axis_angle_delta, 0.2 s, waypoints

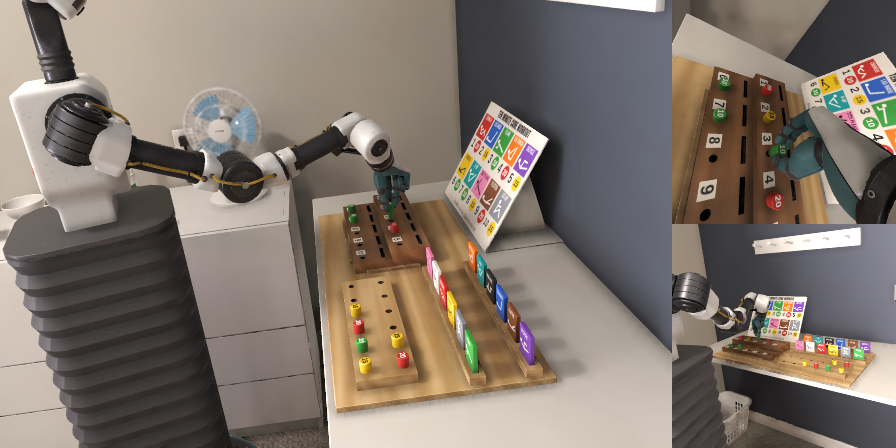R 668 -63 1008, -1 -2 -100, 71 71 -2, 14, tips 15 31 124, 23 60 125, 6 60 125, -10 43 56, -22 41 51. Base. Camera 150 -1377 1574, 25 88 -39, 94 -32 -12

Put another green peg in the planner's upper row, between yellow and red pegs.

position: 0.0 -0.1 -0.7; rotation: 0.68 0.74 -0.04 0.5; gripper: 0.0; thumb: 0.1 0.9 -0.3; index: -0.1 -0.5 -0.2; middle: 0.0 -0.5 -0.2; ring: 0.0 0.0 0.0; little: 0.1 -0.1 0.1
base: 0.0 0.0 0.0
